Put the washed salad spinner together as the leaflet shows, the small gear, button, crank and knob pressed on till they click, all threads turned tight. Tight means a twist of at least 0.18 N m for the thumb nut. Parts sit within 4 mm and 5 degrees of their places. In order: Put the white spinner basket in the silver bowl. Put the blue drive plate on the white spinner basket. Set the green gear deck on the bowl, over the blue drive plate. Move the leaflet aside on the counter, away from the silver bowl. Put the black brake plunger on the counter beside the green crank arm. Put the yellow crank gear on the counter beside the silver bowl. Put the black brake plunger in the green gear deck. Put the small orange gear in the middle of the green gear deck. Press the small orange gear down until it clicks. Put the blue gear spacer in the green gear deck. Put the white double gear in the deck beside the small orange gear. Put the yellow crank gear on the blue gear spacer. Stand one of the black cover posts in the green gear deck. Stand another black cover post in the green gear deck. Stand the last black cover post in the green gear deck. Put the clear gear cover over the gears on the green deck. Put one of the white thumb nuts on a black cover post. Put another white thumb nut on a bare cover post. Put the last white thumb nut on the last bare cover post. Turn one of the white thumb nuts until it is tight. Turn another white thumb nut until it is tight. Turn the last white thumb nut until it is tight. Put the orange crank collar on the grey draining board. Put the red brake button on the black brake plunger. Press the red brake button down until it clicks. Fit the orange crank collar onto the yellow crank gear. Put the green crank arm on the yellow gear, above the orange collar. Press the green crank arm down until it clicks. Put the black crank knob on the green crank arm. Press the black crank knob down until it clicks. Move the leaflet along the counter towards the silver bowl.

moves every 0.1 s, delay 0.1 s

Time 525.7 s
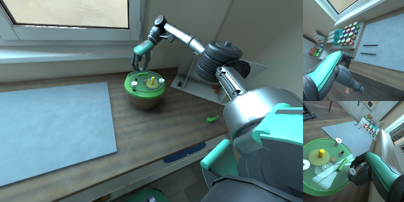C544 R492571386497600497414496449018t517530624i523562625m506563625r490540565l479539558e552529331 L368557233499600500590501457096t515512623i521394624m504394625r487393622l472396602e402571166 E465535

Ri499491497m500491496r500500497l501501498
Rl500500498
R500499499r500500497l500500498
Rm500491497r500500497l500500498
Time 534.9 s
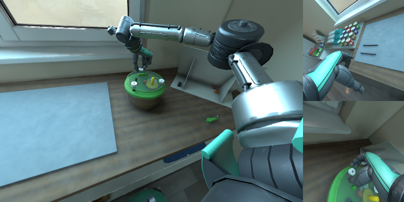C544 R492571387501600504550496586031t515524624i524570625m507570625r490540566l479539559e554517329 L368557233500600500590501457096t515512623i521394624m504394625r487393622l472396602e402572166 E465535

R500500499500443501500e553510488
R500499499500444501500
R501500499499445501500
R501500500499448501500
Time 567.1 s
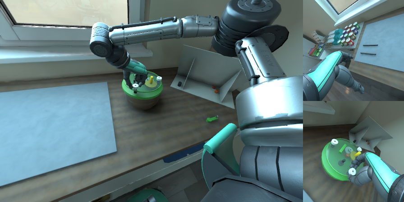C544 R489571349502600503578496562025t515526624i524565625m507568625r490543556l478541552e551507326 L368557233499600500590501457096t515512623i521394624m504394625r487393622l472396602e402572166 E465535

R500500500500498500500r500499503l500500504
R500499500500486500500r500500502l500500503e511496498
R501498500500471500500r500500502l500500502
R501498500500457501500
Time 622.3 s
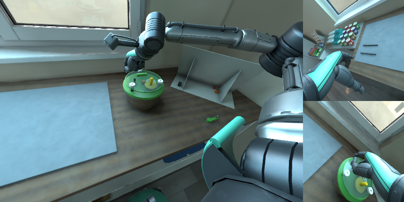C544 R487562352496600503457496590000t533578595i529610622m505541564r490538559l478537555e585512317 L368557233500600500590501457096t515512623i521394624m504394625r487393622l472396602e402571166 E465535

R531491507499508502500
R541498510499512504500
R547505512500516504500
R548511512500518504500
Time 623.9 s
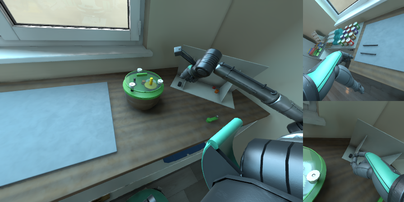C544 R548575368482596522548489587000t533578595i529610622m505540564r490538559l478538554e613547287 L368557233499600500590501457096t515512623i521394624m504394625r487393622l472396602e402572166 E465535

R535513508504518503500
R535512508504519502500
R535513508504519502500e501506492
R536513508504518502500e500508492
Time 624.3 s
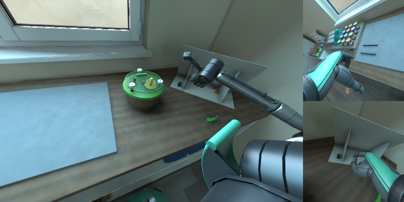C544 R562580372485594532569487571000t533578595i529610622m505540564r490538559l478538554e615550281 L368557233499600500590501457096t515512623i521394624m504394625r487393622l472396602e402572166 E465535

R537514509505518501500e501507492
R539514509505519501500e501504494
R541516510505519501500e500504496
R544517511505518501500
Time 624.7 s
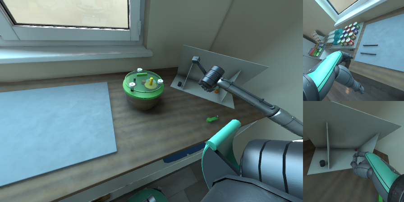C544 R578585376492591541586485549000t533578595i529610622m505540564r490538559l478538554e615552278 L368557233499600500590501457096t515512623i521394624m504394625r487393622l472396602e402572166 E465535

R544518511504517500500
R541517509504514499500e502494500
R534516508503511499500e502492502
R525514506502507500500e501493503
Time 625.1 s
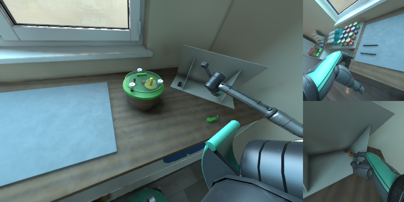C544 R596593380501588547594483528000t533578595i529610622m505540564r490538559l478538554e616552277 L368557233499600500590501457096t515512623i521394624m504394625r487393622l472396602e402572166 E465535

R516512504e501492503
R508507502
hold
hold
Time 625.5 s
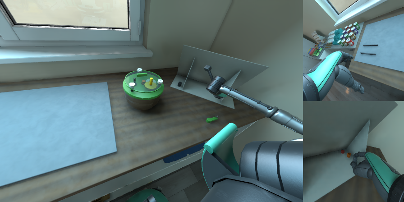C544 R602597382503588548596483524000t533578595i529610622m505540564r490538559l478538554e616549277 L368557233499600500590501457096t515512623i521394624m504394625r487393622l472396602e401572166 E465535

hold
R503502505500502499500e499494508
R506503510500504499500e498488515
R508505515500505499500e496482522
R510505517500507500500e494480525
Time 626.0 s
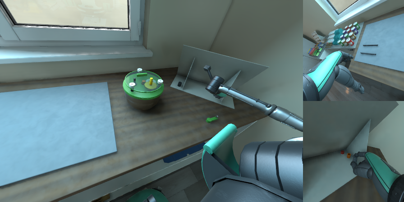C544 R603598384505587548596483522000t533578595i529610622m505540564r490538559l478538554e616547281 L368557233499600500590501457096t515512623i521394624m504394625r487393622l472396602e402572166 E465535

R511505518500508499500e491483527
R510505518500509499500e489485527
R510505518500508499500e488486526
R510504517500507499500e487488525
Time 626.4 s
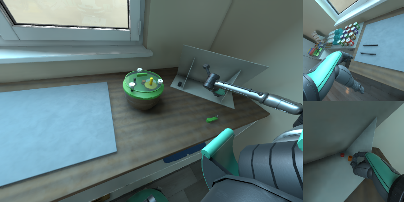C544 R608600391511587547598482511000t533578595i529610622m505540564r490538559l478538554e612540291 L368557233499600500590501457096t515512623i521394624m504394625r487393622l472396602e402571166 E465535

R508504514500505499500
R505502510500503500500
hold
R501499501
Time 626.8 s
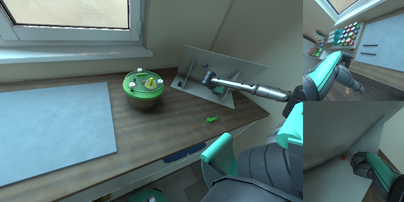C544 R611602397515587546598482504000t533578595i529610622m505540564r490538559l478538554e608536299 L368557233499600500590501457096t515512623i521394624m504394625r487393622l472396602e402572166 E465535

hold
hold
R500502500
R499505499
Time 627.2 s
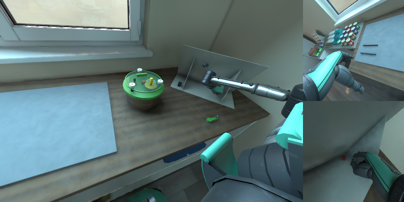C544 R611602398515587546598482503000t533578595i529610622m505540564r490538559l478538554e608536300 L368557233499600500590501457096t515512623i521394624m504394625r487393622l472396602e402572166 E465535

R499506499
R499506499
R500506500
R499506500
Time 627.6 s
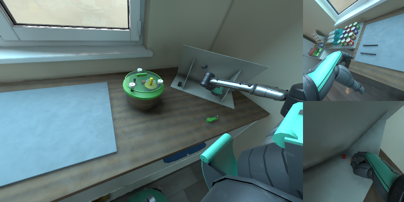C544 R611605397515587546598482503000t533578595i529610622m505540564r490538559l478538554e607536300 L368557233499600500590501457096t515512623i521394624m504394625r487393622l472396602e402572166 E465535

R499505500
R500504499
hold
R501501500
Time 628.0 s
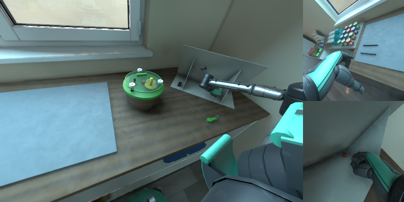C544 R610607397515587546598482504000t533578595i529610622m505540564r490538559l478538554e607536301 L368557233499600500590501457096t515512623i521394624m504394625r487393622l472396602e402572166 E465535

hold
R500500500
hold
R502500500
R503500500
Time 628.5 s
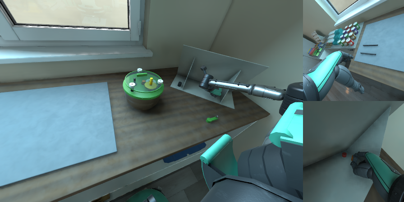C544 R611607398515587546598482504000t533578595i529610622m505540564r490538559l478538554e606536301 L368557233499600500590501457096t515512623i521394624m504394625r487393622l472396602e402572166 E465535

R503501500
R501502500
hold
hold
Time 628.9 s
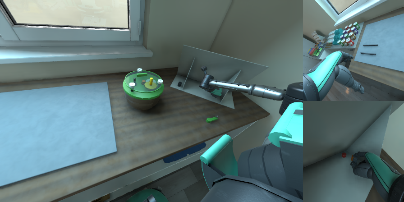C544 R611608398515587546598481503000t533578595i529611621m505540564r490538559l478538554e606536301 L368557233499600500590501457096t515512623i521394624m504394625r487393622l472396602e402572166 E465535

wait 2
R500501500
R500502500i499498500
R498502499
R497501499
R494500499
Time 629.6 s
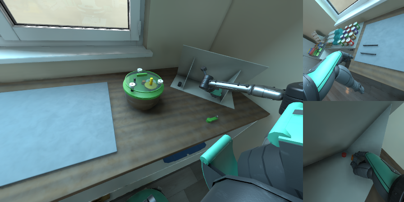C544 R611608397515587546598481503000t533578595i529610621m505540564r490538559l478538554e606536302 L368557233499600500590501457096t515512623i521394624m504394625r487393622l472396602e402572166 E465535

R493500498i499497501
R492500498i499497501
R492500498i499499501
hold
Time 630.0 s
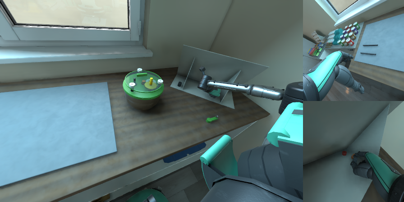C544 R609608397515587546598481503000t533578595i528608621m505540564r490538559l478538554e606536302 L368557233499600500590501457096t515512623i521394624m504394625r487393622l472396602e402572166 E465535

hold
hold
hold
Ri501501500
hold
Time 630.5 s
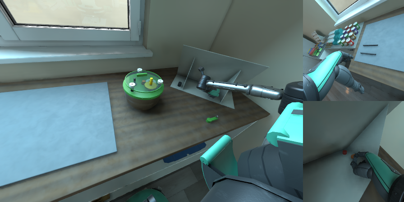C544 R607608396515587546598482503000t533578595i528608622m505540564r490538559l478538554e606536302 L368557233499600500590501457096t515512623i521394624m504394625r487393622l472396602e402572166 E465535

hold
R498499499
R495499498i500501500
R493500498i500501499
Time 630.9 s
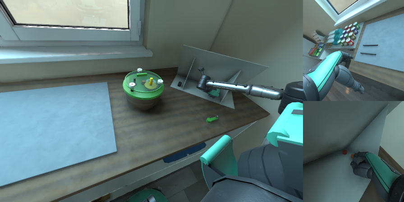C544 R607608396515588546598482503000t533578595i529609622m505540564r490538559l478538554e606536302 L368557233499600500590501457096t515512623i521394624m504394625r487393622l472396602e402572166 E465535

R492500498i500501499
R491500498i501501499
R491499498i501500500
R494499498
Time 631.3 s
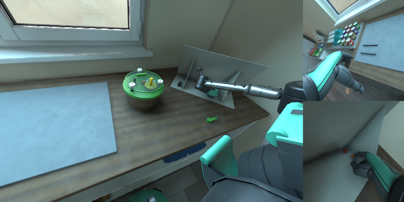C544 R604608395515588546598482504000t533578595i529611621m505540564r490538559l478538554e606536303 L368557233499600500590501457096t515512623i521394624m504394625r487393622l472396602e402572166 E465535

Ri500499500
hold
R500500500i499500500
hold
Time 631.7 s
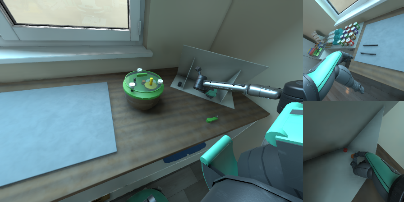C544 R602608395515587546598482503000t533578595i529610621m505540564r490538559l478538554e605536303 L368557233499600500590501457096t515512623i521394624m504394625r487393622l472396602e402572166 E465535

hold
hold
R495500498
R489500497
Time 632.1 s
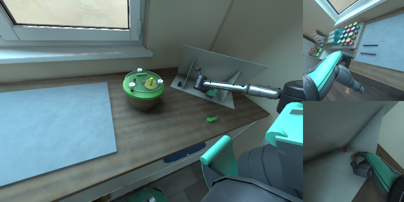C544 R602608395515588546598482503000t533578595i529610621m505540564r490538559l478538554e605536303 L368557233499600500590501457096t515512623i521394624m504394625r487393622l472396602e402572166 E465535

R485499496
R485499496
R484500496
R484500496
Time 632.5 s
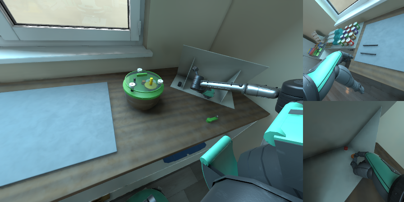C544 R597608393515587546598482503000t533578595i529610621m505540564r490538559l478538554e604535304 L368557233499600500590501457096t515512623i521394624m504394625r487393622l472396602e402572166 E465535

R484500495
R485500495
R485500495
R484499496
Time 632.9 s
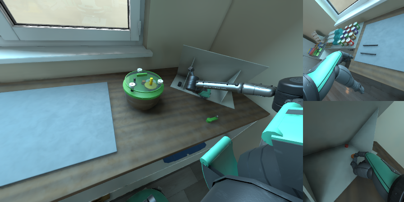C544 R590608391515587546598482503000t533578595i529610621m505540564r490538559l478538554e603535306 L368557233499600500590501457096t515512623i521394624m504394625r487393622l472396602e402572166 E465535

R484499496
R484500496i500499501
R484500495
R485500496
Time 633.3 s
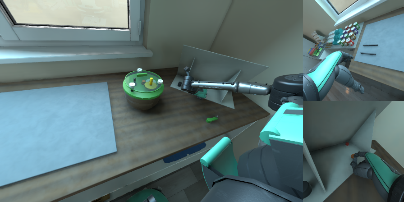C544 R584608390515588546598482503000t533578595i529610621m505540564r490538559l478538554e601535308 L368557233499600500590501457096t515512623i521394624m504394625r487393622l472396602e402572166 E465535

R485499496i500501500
R484500496
R486500496
R489500496i501501499
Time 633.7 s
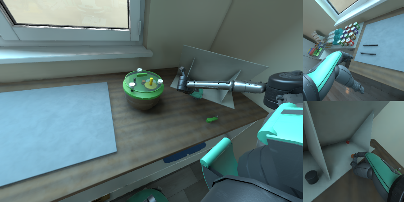C544 R577608388515588546598482504000t533578595i529610622m505540564r490538559l478538554e599535310 L368557233499600500590501457096t515512623i521394624m504394625r487393622l472396602e402572166 E465535

R494499498
hold
Ri500499500
hold
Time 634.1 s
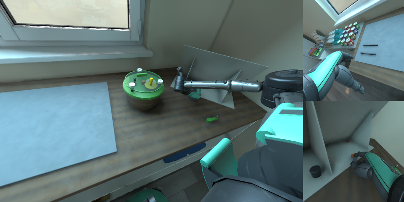C544 R574608387515588546598482503000t533578595i529611621m505540564r490538559l478538554e597535311 L368557233499600500590501457096t515512623i521394624m504394625r487393622l472396602e402572166 E465535

hold
hold
R502500501
R503499502i499500500
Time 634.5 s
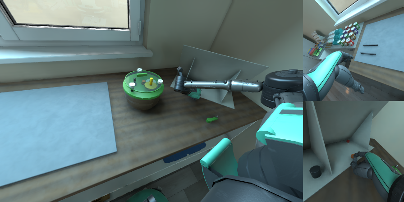C544 R574608387515588546598482504000t533578595i529610621m505540564r490538559l478538554e597535311 L368557233499600500590501457096t515512623i521394624m504394625r487393622l472396602e402572166 E465535

R505499502
R505499503
R505499503
R504499503
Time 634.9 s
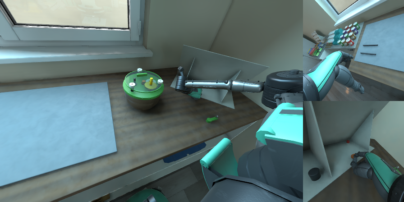C544 R576608388515588546598482503000t533578595i528610621m505540564r490538559l478538554e598535311 L368557233499600500590501457096t515512623i521394624m504394625r487393622l472396602e402572166 E465535

R504499502
R503499501
R502497501
R500496500
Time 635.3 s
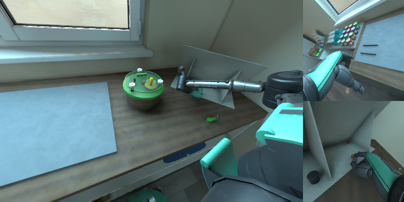C544 R578608389515588546598482503000t533578595i528610621m505540564r490538559l478538554e598535310 L368557233499600500590501457096t515512623i521394624m504394625r487393622l472396602e402572166 E465535

R499494500
R499493499i501500500
R500491499
R500491500
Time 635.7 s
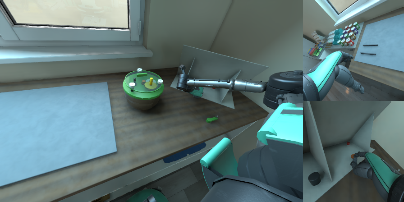C544 R577606389515588546598482504000t533578595i528610621m505540564r490538559l478538554e599535310 L368557233499600500590501457096t515512623i521394624m504394625r487393622l472396602e402572166 E465535

R500493500
hold
hold
hold
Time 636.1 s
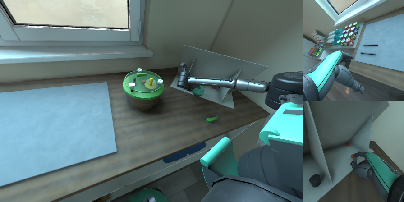C544 R577603389515588546598482503000t533578595i529610621m505540564r490538559l478538554e600534309 L368557233499600500590501457096t515512623i521394624m504394625r487393622l472396602e402572166 E465535

R499497496497498504500
R498494491493495508500i499500500
R497492487491493510500
R496493485491492511500
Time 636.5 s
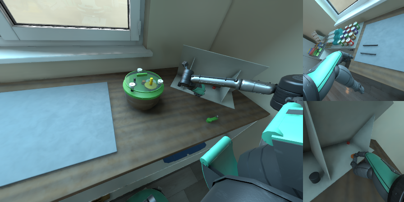C544 R577602386506591541599489509000t533578595i529610621m505540564r490538559l478538554e603534306 L368557233499600500590501457096t515512623i521394624m504394625r487393622l472396602e402572166 E465535

R496494484491493511500
R495494484492493511500
R495494484492493511500
R496495484491493511500i500501500
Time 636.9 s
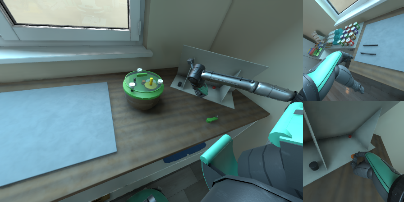C544 R574599379488595529598506520000t533578595i528610621m505540564r490538559l478538554e609535298 L368557233499600500590501457096t515512623i521394624m504394625r487393622l472396602e402572166 E465535

R497495486491493511500
R498495487491492510500i501500500
R499495489491492511500
R500496491491493511500
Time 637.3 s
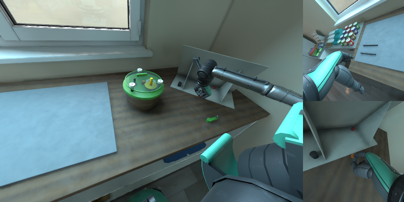C544 R572597373472595515593523528000t533578595i529610621m505540564r490538559l478538554e613537291 L368557233499600500590501457096t515512623i521394624m504394625r487393622l472396602e402572166 E465535

R502497494491493511500
R503497496491493510500
R505498498491493510500
R505498499492493510500
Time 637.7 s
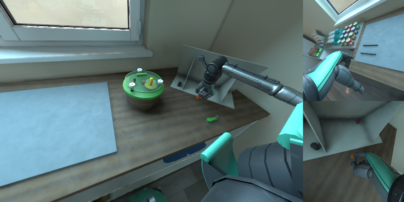C544 R572596370457590499585541533000t533578595i529610621m505540564r490538559l478538554e615538287 L368557233499600500590501457096t515512623i521394624m504394625r487393622l472396602e402572166 E465535

R504501500495496507500
R502503500i499500500
R500505499
R499504499
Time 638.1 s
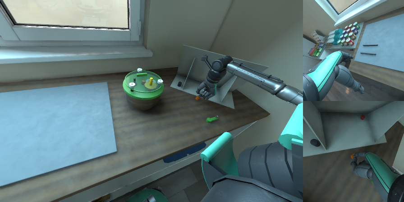C544 R573596370450586492580549534000t533578595i529610621m505540564r490538559l478538554e615538287 L368557233499600500590501457096t515512623i521394624m504394625r487393622l472396602e402572166 E465535

R500503500
R500502500
hold
hold
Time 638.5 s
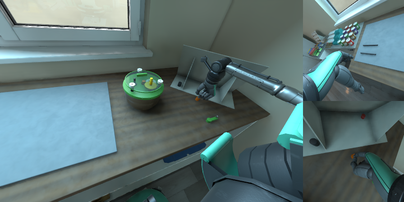C544 R573598370450586492580549534000t533578595i528610621m505540564r490538559l478538554e615538287 L368557233499600500590501457096t515512623i521394624m504394625r487393622l472396602e402572166 E465535

hold
R502499499501500504500i501500500
R504499499503500509500
R506498498504500514500e506510481
